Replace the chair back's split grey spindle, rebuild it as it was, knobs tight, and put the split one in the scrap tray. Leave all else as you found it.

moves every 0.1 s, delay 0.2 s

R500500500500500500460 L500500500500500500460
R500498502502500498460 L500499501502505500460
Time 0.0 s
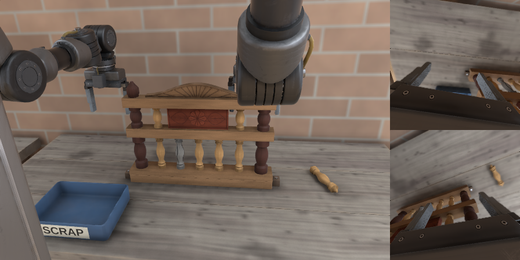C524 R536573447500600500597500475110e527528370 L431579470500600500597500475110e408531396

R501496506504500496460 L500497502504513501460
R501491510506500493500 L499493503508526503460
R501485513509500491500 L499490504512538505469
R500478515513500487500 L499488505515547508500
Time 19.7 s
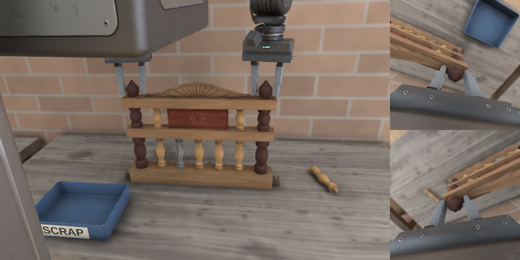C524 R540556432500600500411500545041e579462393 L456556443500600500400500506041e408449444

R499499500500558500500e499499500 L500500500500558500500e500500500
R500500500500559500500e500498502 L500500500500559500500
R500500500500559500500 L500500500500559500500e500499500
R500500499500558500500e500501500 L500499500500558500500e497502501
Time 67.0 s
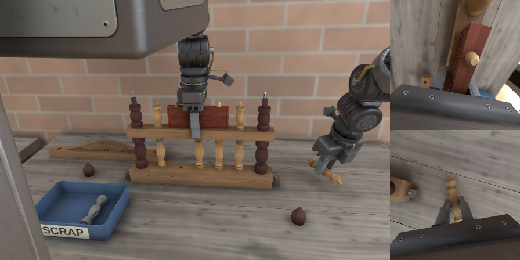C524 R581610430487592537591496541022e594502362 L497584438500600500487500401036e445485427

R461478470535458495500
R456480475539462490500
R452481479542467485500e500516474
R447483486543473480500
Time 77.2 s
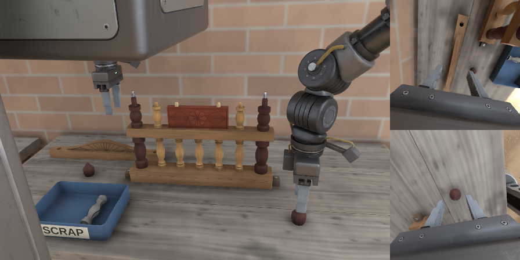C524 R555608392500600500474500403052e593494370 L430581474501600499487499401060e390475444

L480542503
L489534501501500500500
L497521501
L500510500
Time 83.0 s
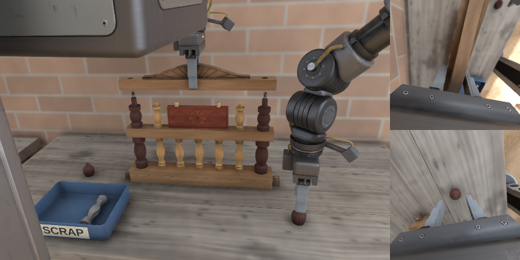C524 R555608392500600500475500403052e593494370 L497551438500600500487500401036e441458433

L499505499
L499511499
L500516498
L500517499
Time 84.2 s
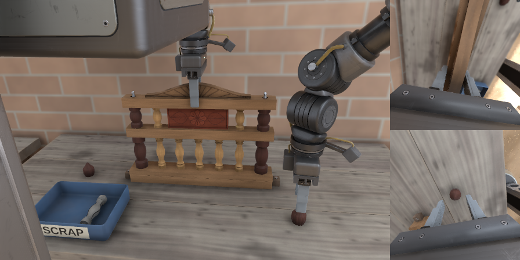C524 R555608392500600500474500403052e593494370 L497563438500600500487500401036e443467432

hold
hold
L500501500
hold
hold
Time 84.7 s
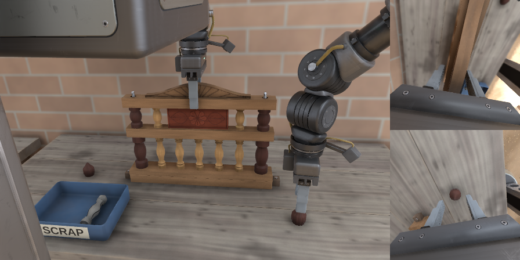C524 R555608392500600500474500403052e593494370 L497564438500600500487500401055e443468432

L500494500
L500486500
L500475500
L499467500
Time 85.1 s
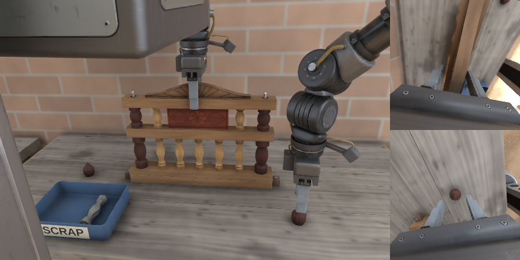C524 R555608392500600500474500403052e593494370 L497562438499600500487500401055e443466432

L497465500500498499500e491473505
L492471501499496498500
L480477502498493496497
L464481504496489493500
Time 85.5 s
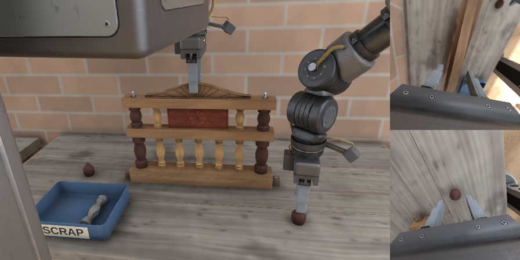C524 R555608392500600500474500403052e593494370 L497551438500600500488500401055e441459433

L451485506495488491500
L444489507494488490500
L442492506494488491500
L443496504494488493500e422505508
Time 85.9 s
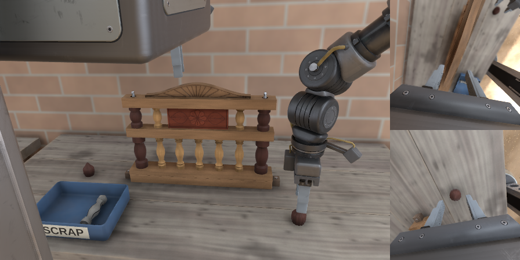C524 R555608392500600500474500403052e593494370 L485543439509600497501497400052e421455441

L444503504495488495500e429506501
L444510505495488497500
L445518505496487500500
L447526506497486503500
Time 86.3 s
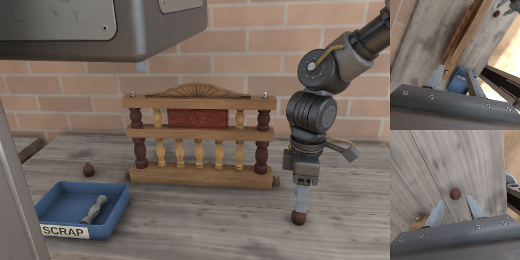C524 R555608392500600500474500403052e593494370 L461541441520598492517489402052e389457445

L450534505497486505500
L456540505498486507500
L461544506500486508500e484521494
L464548507501485509500e490522495
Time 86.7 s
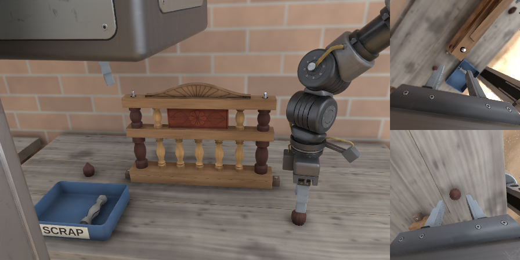C524 R555608392500600500474500403052e593494370 L438553443519598491538484409052e367467441

L467550508502486508500e494526495
L470552507502487508500e498529495
L474553507503487507500e502530495
L478555507503488506500e506531495
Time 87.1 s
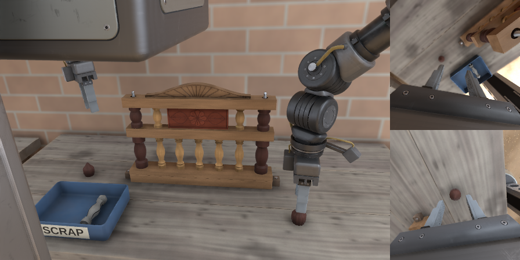C524 R555608392500600500474500403052e593494370 L425570446510599495555490417052e364474440

L483555506503491505500
L487554504502493504500
L492547503502496502500
L496536501
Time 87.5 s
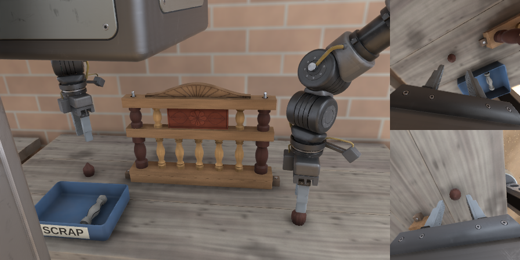C524 R555608392500600500474500403052e593494370 L415595448501600499569498427052e367490437

L499520500
L500508500
L501502500
hold
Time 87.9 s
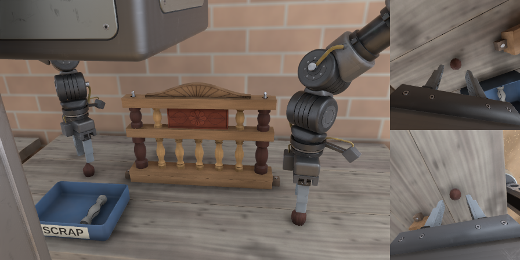C524 R555608392500600500474500403052e593494370 L413607449500600500571500429052e369497435

hold
R500506499 L501505500
R501512498 L501512499
R501521498 L501520499
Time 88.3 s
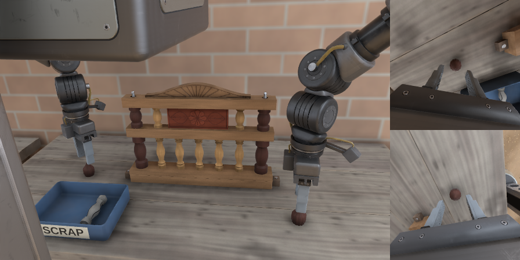C524 R555608392500600500474500403052e593494370 L413608449500600500571500429052e370497435

R500524500 L501524500500499500500
R499523500 L500522500e512512497
R500516500 L500516500500500500500e509508498
R500508499 L500507500
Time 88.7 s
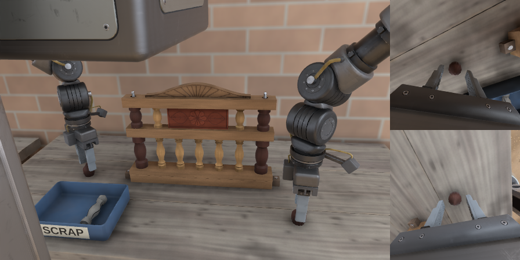C524 R555615392500600500475500403052e591499370 L414615449500600500571500429052e372502433

hold
R500500500
R500500500500500500460 L500500500500500500460
R500500500500500500460 L500500500500500500460
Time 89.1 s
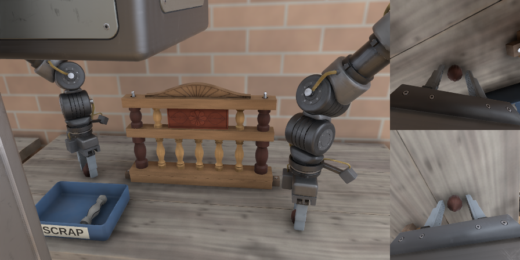C524 R555619392500600500475500403052e589502370 L414619449500600500571500429052e375504433

R500500500500500500460 L500500500500500500460
R500500500500500500460 L500500500500500500460
R500500500500500500468 L500500500500500500467
hold
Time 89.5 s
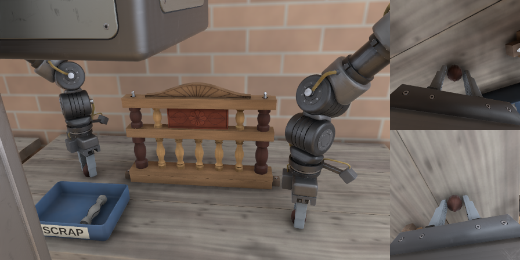C524 R555620392500600500475500403032e589502370 L414619449500600500571500429033e375504433

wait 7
R500500499
hold
hold
hold
R500491500 L500491500
R500480500 L500480500
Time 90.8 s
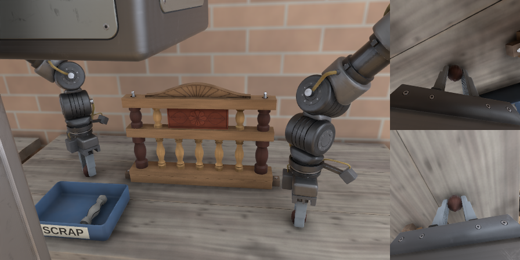C524 R555620392500600500475500403030e589502370 L414619449500600500571500429031e375504433

R499466502501496500500 L503467501504499497500
R497457503501492500500 L505459500509499493500
R495448507503490500500 L510455501513499490500e462475498
R493444511504488501500 L512455500515499488500e463478495
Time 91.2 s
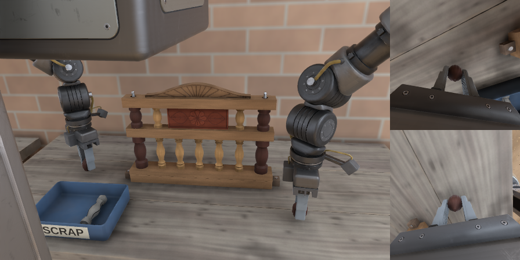C524 R555610392500600501478501402030e593494369 L415610449502600504571501430031e367498434

R492444514505488501500 L515456501516499487500e464482492
R491445517505487501500 L517454500516499486500e464487488
R490446519505488502500 L520451498514499485500e468487488
R490447521505488502500 L522448496512499485500
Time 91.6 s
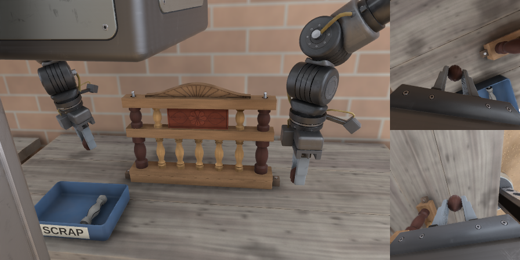C524 R553591396498600506492506401030e598483369 L419594449516596522572504431031e356491432

R489447524503488502500 L524446494507499486500
R489449527502488503500e496463510 L526446492502499487500
R489452531500488503500 L529447490496500490500
R489456534498487502500 L531449489490500493500e519464519
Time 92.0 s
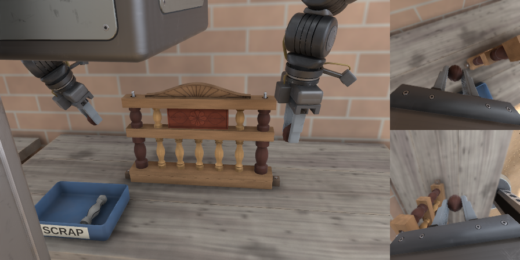C524 R548566406494599512511513401030e599466371 L429571447535585538574499433031e344484428

R489463537496486499500 L531454488485499498500e533457526
R490469539495484497500 L531457488481498502500e540454527
R491479536495482495500 L529464490481498506500e547455524
R493491529496482493500 L524474493482497510500
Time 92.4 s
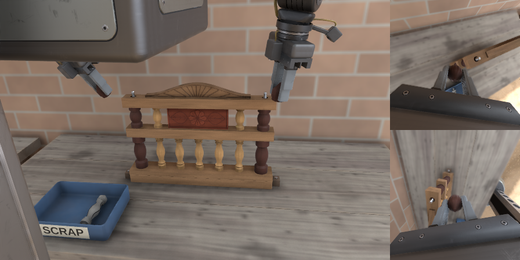C524 R544551417490599509526511404030e594456377 L439553443543586529574485434031e351473434

R495502522497482493500 L521482496485496514500
R497510516498484494500 L519489499488496517500
R499516508499489497500 L517499503492496519500
R500517503 L515507505495496519500
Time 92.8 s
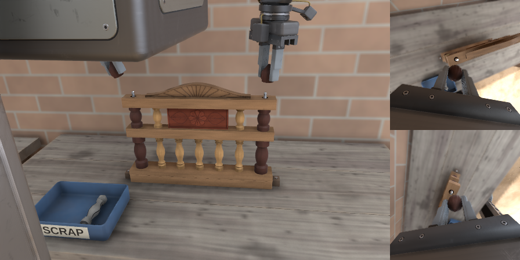C524 R540546431498600500552501415030e579451392 L450541440528596506580480443031e376455443

R501512500 L511517506498497516500
L506524505499498513500
R499500499 L502526503500499507500
L499521501
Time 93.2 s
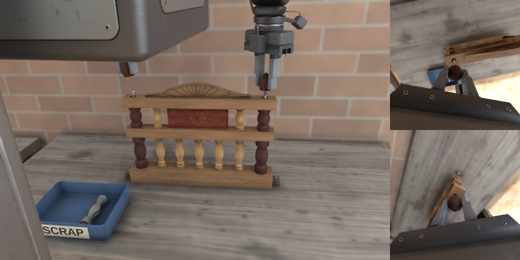C524 R541552432500600500558500419030e578454394 L456545443504600500585496448031e398454445

L499512500
hold
hold
hold
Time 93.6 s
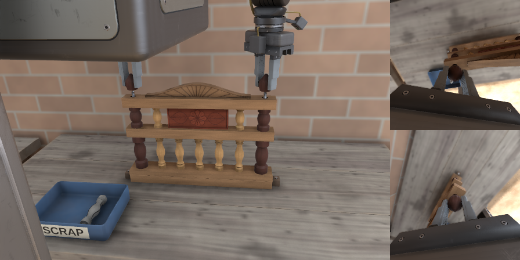C524 R540552432500600500558500418030e578454393 L456552443500600500586500449031e401458445

hold
L499500500
R500500500500500499500 L498501500500500501500
R500501500 L499504500
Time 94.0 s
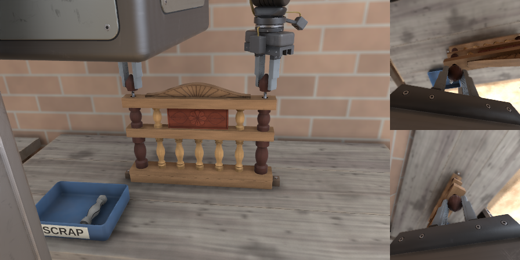C524 R540552432500600500558500418030e578454393 L456552443500600500586500449031e401458445

R500503500 L500507500
R501505500
R500507500
R500505501
